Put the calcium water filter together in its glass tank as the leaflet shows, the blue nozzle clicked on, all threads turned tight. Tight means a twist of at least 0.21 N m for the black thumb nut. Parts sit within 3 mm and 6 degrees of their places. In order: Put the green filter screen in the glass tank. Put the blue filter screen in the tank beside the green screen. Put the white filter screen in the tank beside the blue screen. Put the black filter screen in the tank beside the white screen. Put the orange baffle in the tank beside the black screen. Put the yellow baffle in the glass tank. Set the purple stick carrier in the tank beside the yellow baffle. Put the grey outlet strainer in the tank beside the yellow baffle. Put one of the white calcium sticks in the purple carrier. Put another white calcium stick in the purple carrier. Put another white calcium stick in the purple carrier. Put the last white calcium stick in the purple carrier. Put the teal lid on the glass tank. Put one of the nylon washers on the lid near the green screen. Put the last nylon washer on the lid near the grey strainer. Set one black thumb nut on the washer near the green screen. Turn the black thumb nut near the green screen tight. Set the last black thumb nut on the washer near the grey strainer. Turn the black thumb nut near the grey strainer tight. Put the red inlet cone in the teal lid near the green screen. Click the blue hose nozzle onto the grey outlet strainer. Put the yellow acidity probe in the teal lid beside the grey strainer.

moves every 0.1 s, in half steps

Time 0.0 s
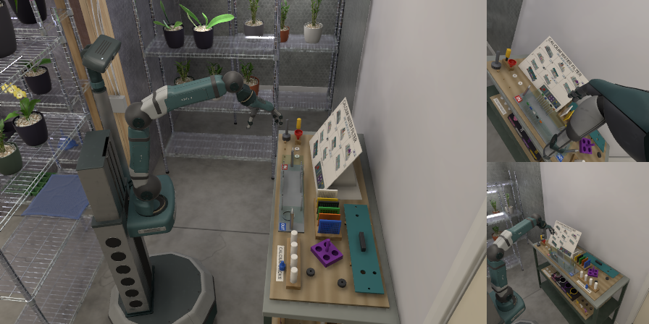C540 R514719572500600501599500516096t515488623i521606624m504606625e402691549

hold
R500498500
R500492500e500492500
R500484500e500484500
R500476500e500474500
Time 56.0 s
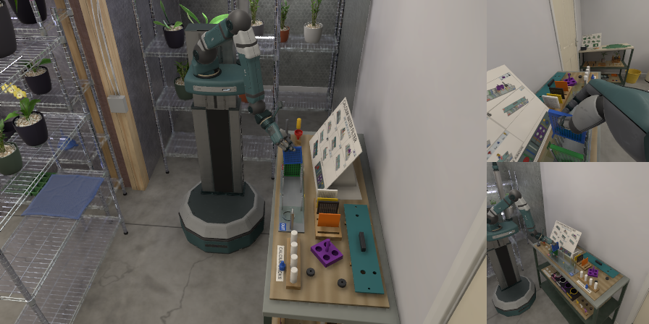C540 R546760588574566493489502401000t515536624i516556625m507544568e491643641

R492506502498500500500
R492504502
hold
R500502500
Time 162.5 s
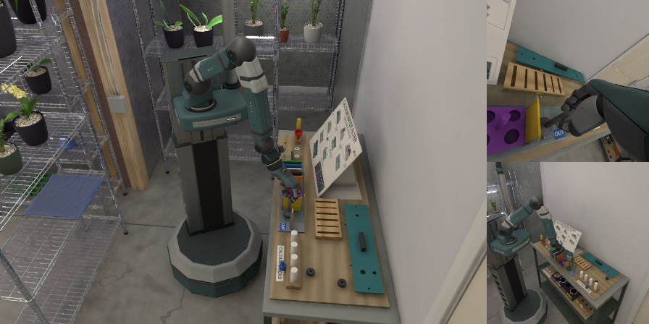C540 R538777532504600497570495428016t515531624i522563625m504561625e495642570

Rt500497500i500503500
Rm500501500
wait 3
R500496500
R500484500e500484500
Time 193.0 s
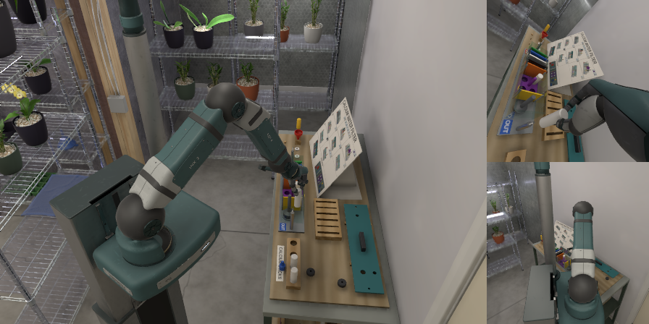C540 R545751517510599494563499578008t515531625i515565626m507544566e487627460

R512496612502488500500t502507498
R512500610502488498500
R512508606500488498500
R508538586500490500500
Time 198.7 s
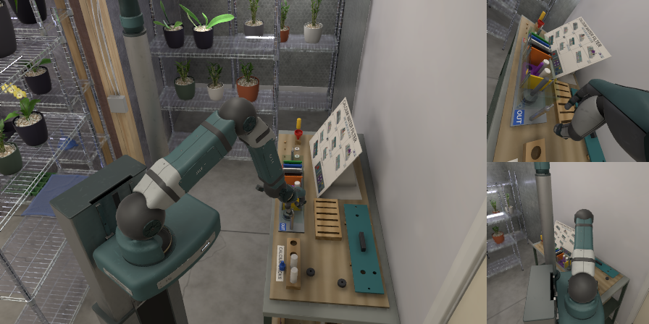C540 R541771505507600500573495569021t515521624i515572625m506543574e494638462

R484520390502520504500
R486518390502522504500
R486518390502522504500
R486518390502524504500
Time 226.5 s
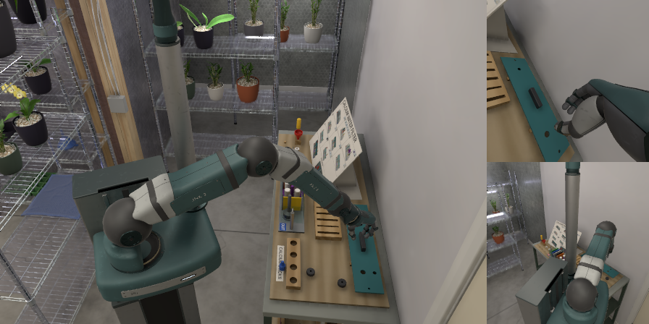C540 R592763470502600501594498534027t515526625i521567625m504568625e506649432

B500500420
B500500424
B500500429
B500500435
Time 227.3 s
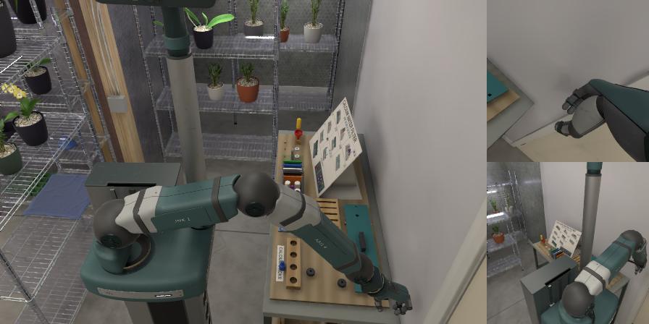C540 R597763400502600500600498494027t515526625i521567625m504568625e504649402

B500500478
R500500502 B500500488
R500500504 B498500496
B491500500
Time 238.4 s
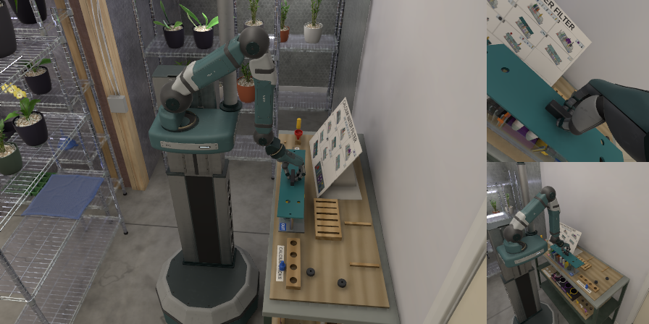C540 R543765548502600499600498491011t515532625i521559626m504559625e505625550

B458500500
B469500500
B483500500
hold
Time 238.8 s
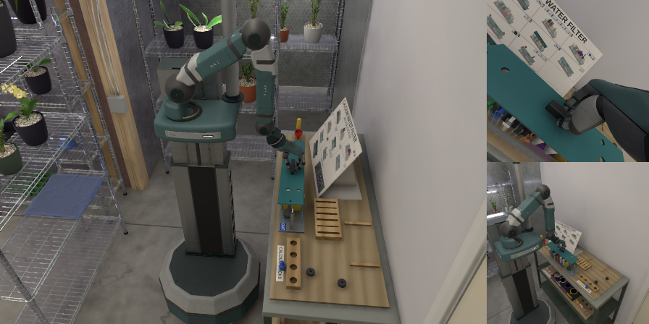C540 R544765565502600499600498491011t515532625i521559626m504559625e507625564

Rt500513496
hold
hold
hold
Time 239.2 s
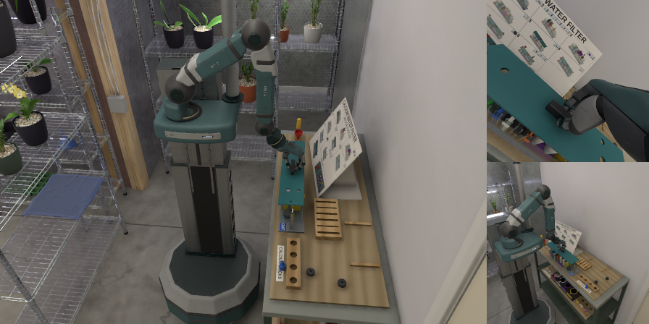C540 R544765564502600499600498491011t515532625i521559626m504559625e507625564

hold
hold
hold
hold
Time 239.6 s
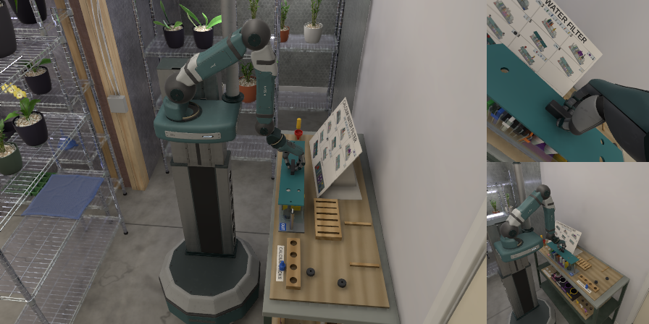C540 R544765564502600499600498491011t515532625i521559626m504559625e507625564

hold
hold
hold
hold
hold
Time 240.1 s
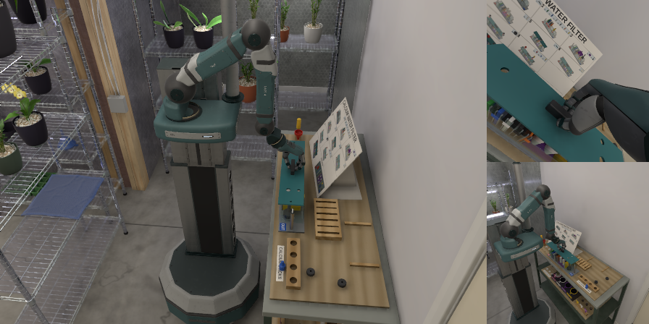C540 R544765564502600499600498491011t515532625i521559626m504559625e507625564

R504502500498498504500
R508508498498494510500
R506512498
R502516500
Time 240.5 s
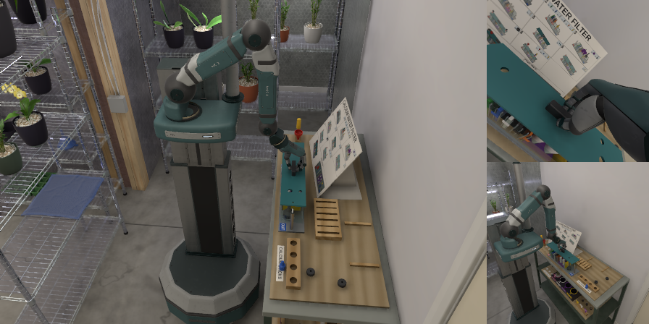C540 R545767564498600498600502493011t515532625i521559626m504559625e507626564

R500516500
R500516500
R500518500500500500500
R500518500
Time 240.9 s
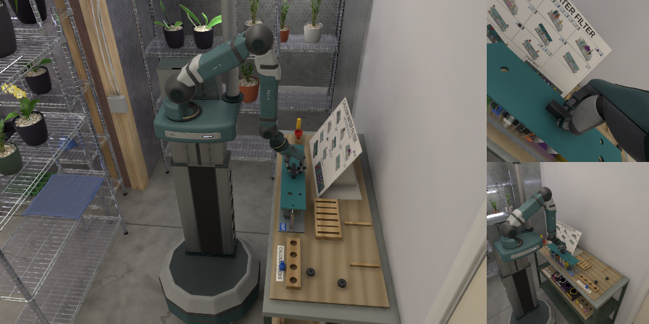C540 R545771564498600498600502493011t515532625i521559626m504559625e510630564

R498518500t499512496
R500514500
R500508500
hold
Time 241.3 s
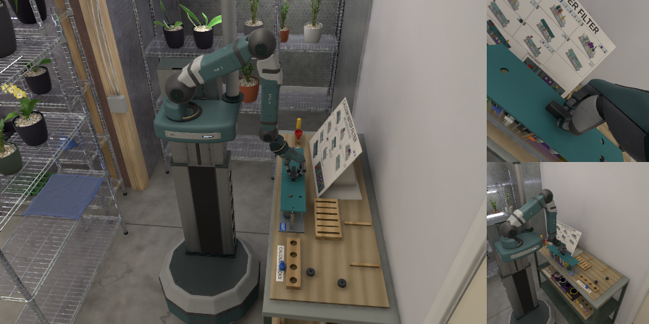C540 R545774564498600498600502493011t515532624i521559626m504559625e512633563

R498498500
hold
hold
R500504500
R500508500
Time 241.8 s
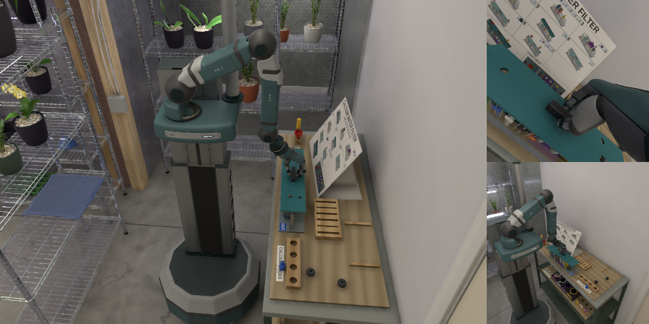C540 R545775564498600498600502493011t515532624i521559626m504559625e512633563

R498512500
R498510500
hold
R500500500
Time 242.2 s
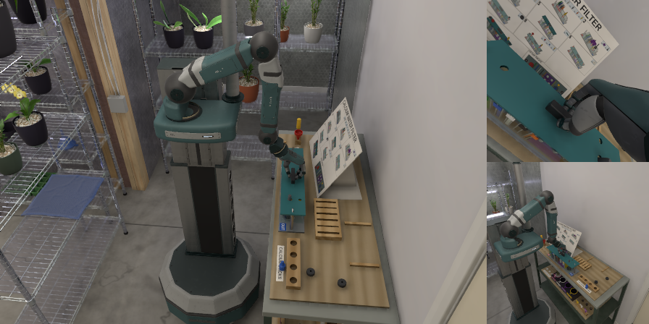C540 R545777564498600498600502493011t514532624i521559625m504559625e513635563

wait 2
R500500500t500510497i499495498m501496498
Rt500503499i500498499m500499499
Rt500499500i500501500m500501500
Rt500497500i500504500m500503500
Rt500496500i500505500m500505500
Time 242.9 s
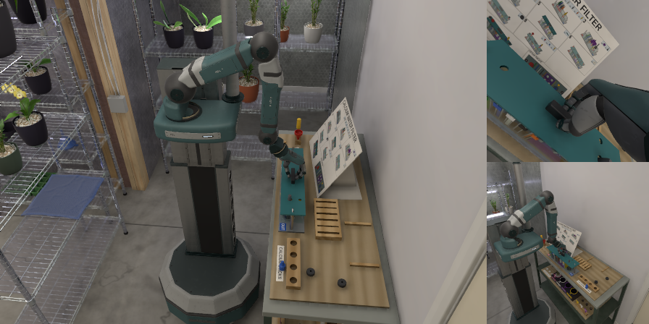C540 R545777564498600498600502493016t514530625i521561625m504560625e513636563

hold
Rt500499500i500503500
hold
Rm500501500
Rt501501500
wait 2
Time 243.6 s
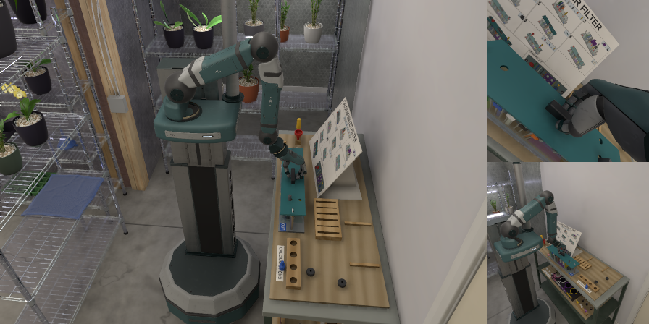C540 R545777564498600498600502493021t515528624i521565625m504565625e513636563

R500486500
R500472500
R500468500
R498472500
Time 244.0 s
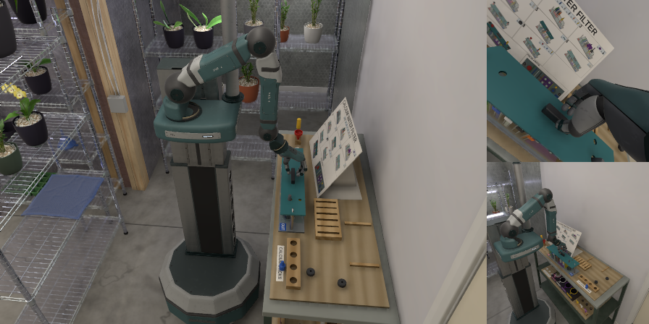C540 R545772564498600498600502493021t515529624i521565625m504565625e511631563

R498482500
hold
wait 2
Rt500499500i500502501
Rt499491502i499512503m501493496
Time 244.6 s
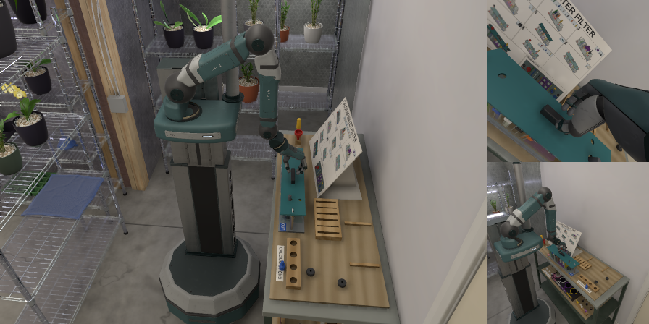C540 R545770564498600498600502493021t515529624i521565625m504565625e510629564

Rt499476502i497527502m501480476
Rt500465499i495535498m502478459
Rt501467497i495529496m501487460
Ri498517496m500499474
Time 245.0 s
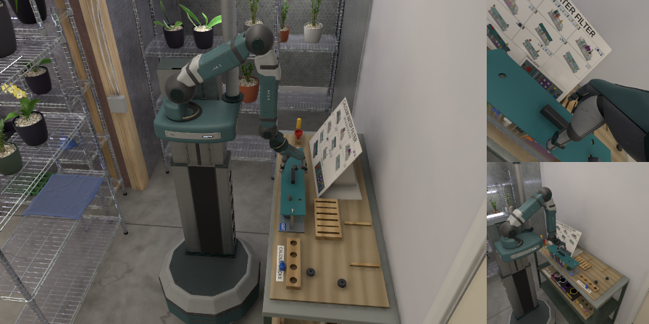C540 R545770564498600498600502493058t515497625i517599626m505542587e510629564

Ri499506498m501501488
hold
Rm501499497
R502500492500502500500t500516501i499489501
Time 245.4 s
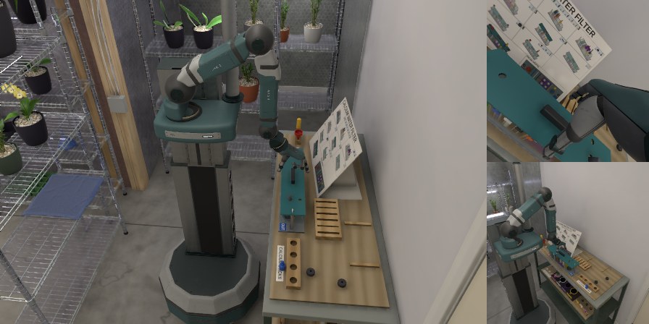C540 R545770564498600498600502493071t515488623i516605624m506543575e510629564

R506500478500506498500i500483501
R509502458500512496500t500515501i500484501
R513502438502518494500t500512500i500487500
R515502434502520494500t500514500i500487500
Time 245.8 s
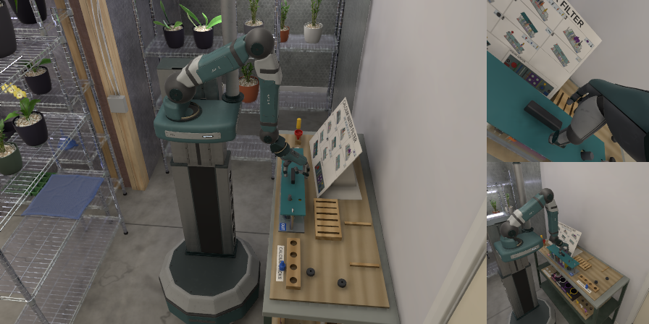C540 R547771556500600499599500485045t515505624i515587625m506543575e510630558

R511500446502516494500t500513500i500488500
R507500466500510496500t500511500i500489500
Rt500508500i500495500
Rt500502500i500496500
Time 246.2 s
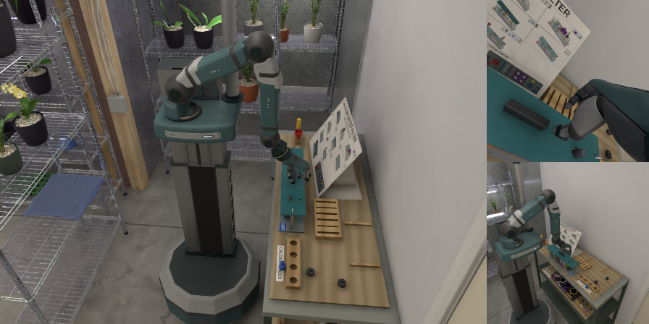C540 R549771549503600499597497477023t515520625i515573625m506543575e509631554

Rt500502500
Ri500496500m500500499
Rt500502500i500499500m500501500 B497500500
Rt500504499i500496499m500500499 B490500500
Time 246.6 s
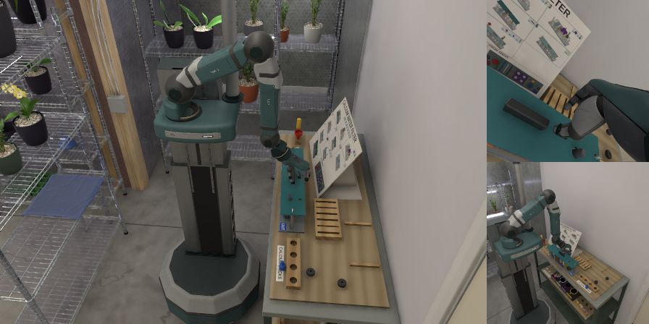C540 R549771549503600499597497477021t515521625i516571625m506544574e509631554

Rt500501500i500501500m500500501 B478500500
B466500500
B455500500
B446500500
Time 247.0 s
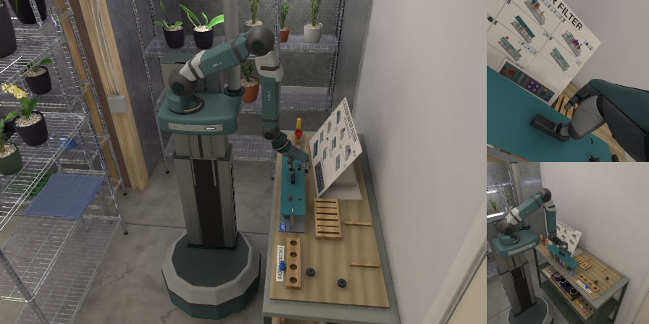C540 R551771564503600499597497477020t515522624i516571625m506543575e511631567

B439500500
B434500500
B432500500
B431500500
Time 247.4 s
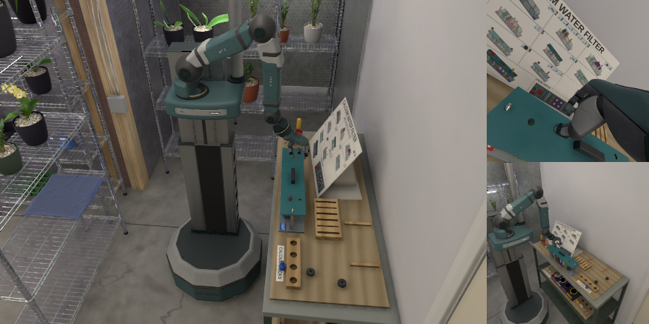C540 R553771592503600499597497477020t515522625i516571625m506543575e513631594

B433500500
B438500501
B444500501
B452500500
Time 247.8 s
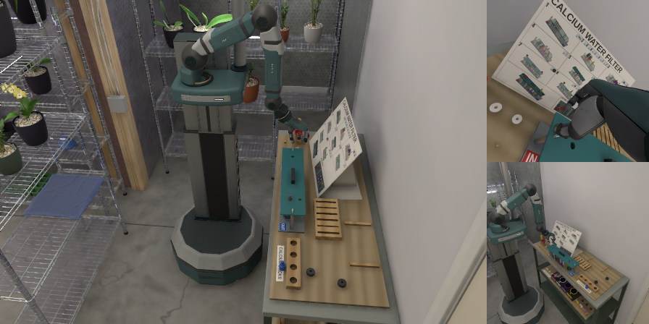C540 R556771617503600499597497478020t515522625i516571625m506543575e516631620

B461500500
B472500500
B484500500
hold
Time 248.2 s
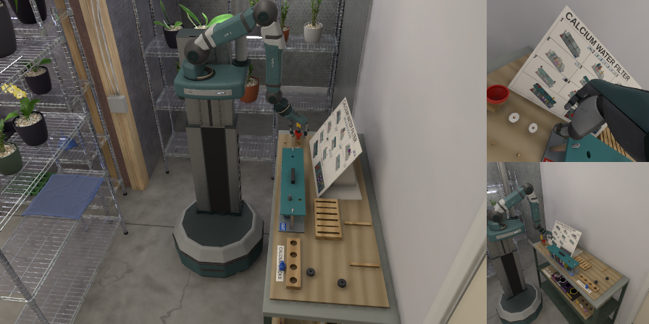C540 R556771628503600499597497478020t515522625i516571625m506543575e517631632

hold
hold
hold
hold
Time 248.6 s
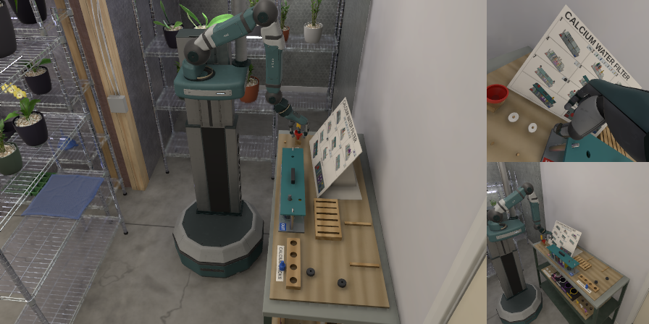C540 R556771627503600499597497478020t515522625i516571625m506543575e517631632

R500526500
R498556498
R500586500
R500600502
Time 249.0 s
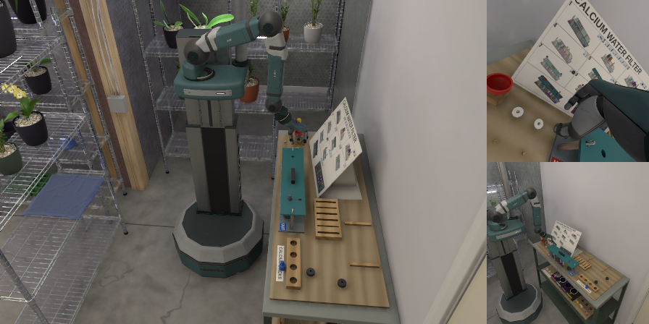C540 R557784627503600499597497478020t515522625i516572625m506543575e522641631

R498590502
R498566500
R500536500
hold
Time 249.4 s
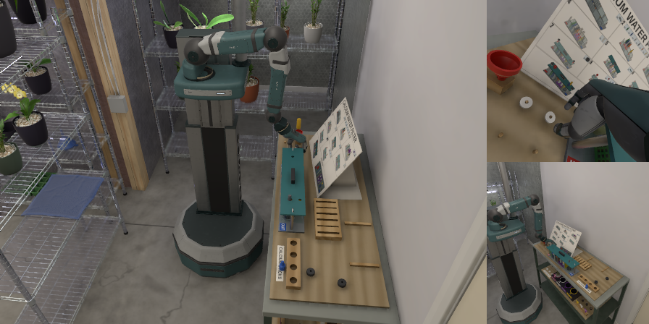C540 R556796627503600499597497478020t515522625i516572625m506543575e526656630

hold
hold
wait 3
R500510508500498500500
R500522516500496500500
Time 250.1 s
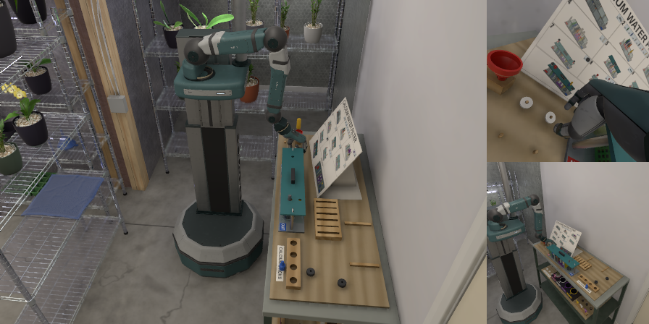C540 R556797628503600499598497478020t515522625i516572625m506543575e527657631

R502524516500496500500
R502518512
R500514506500498500500
R500514502
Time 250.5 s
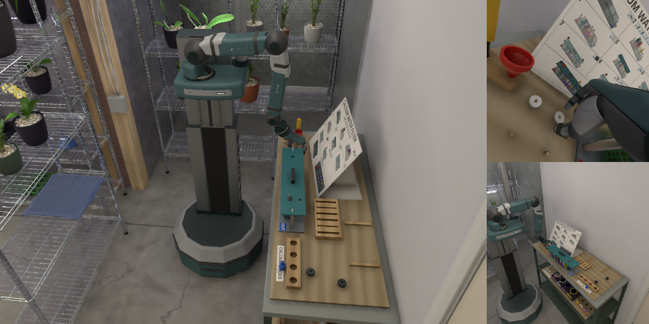C540 R557801630503600499598497480020t515522625i516572625m506543575e528661632

R500516500
R498516500
hold
R500502500
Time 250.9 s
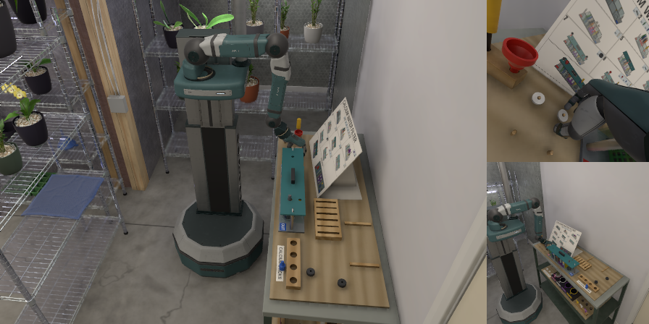C540 R557804630503600499598497480020t515522625i516572625m506543575e528664632

Rt500505500i500496500
hold
Rt500506500i500496500
Rt500505500i500495500
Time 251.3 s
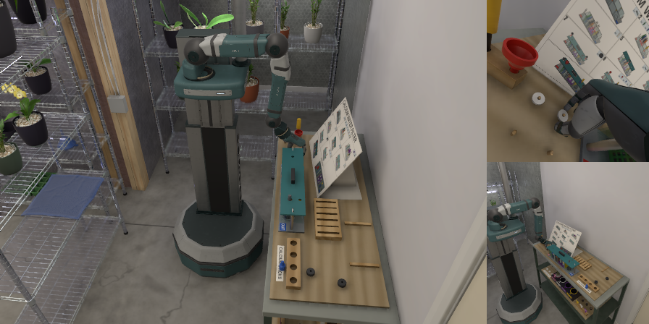C540 R557804630503600499598497480015t515526625i516568625m506543575e528664632

Rt500505500
Rt500505500i500495500
Rt500505500i500495500
Rt500502499i500498499m500500499
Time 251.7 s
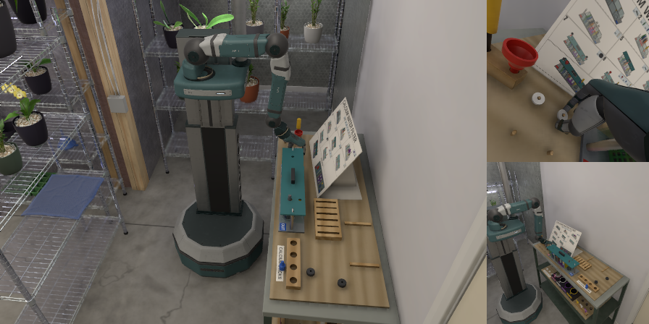C540 R557804630503600499598497480010t515529625i516564626m506543575e528664632

Rt500506498i500495498m500500497
hold
Rt500507498i500495499m500500497
Rm500500497
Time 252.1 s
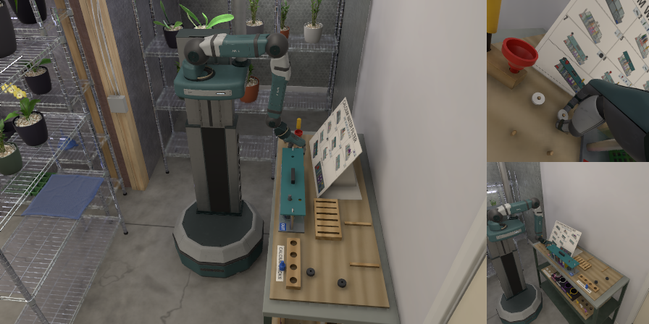C540 R557804630503600499598497480009t515530624i515563625m507543572e528664632

Ri501495499m500500497
Rm500500497
hold
R500498500t501505499m500500497
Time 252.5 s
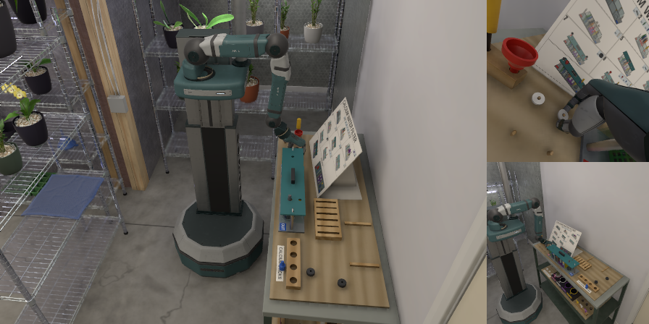C540 R557804630503600499598497480008t515530624i515564625m507544569e528664632

R500484500
R500472500
R498466500
R498466500
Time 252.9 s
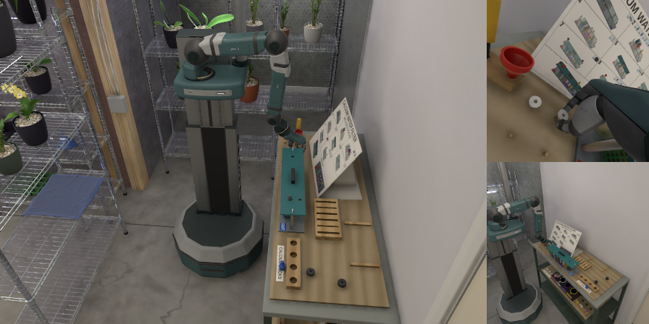C540 R557799630503600499598497480008t515530624i516564625m507544566e528659632

R500452500
R500434498
R498414492500502500500
R494404480500506500500
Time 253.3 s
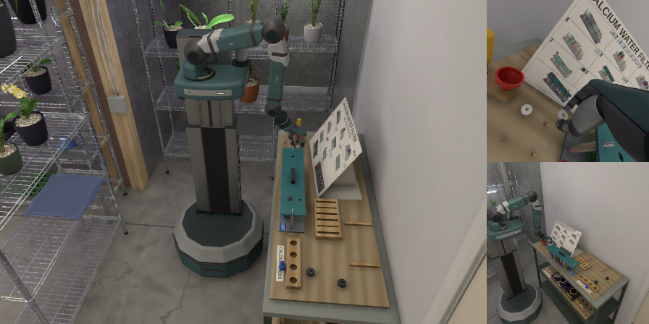C540 R557786630503600499598497480008t515530624i516564625m507544566e524646633

R485414454500512502500
R478432429500520502500
R474450417500522500500
R476468419500522500500
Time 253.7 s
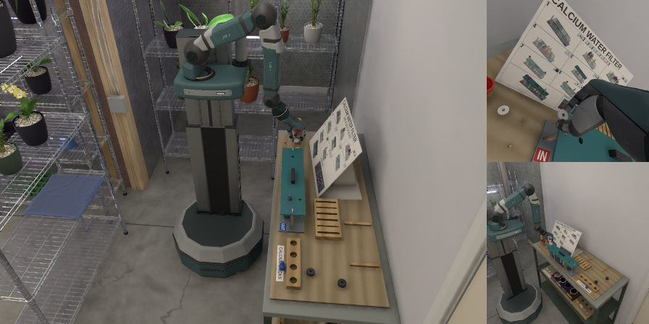C540 R553771617503600499595497468008t515530624i516564625m507544566e515631626

R481496440500516500500
R489520464
R494522482500504502500
R498508492500502500500
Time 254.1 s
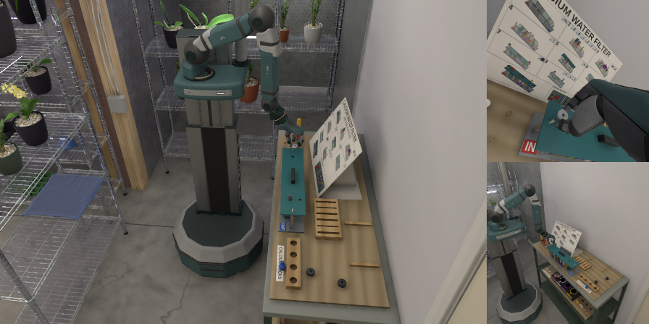C540 R550772609502600499592498461008t515530624i516564625m507544566e513632620

R498500498
hold
hold
hold
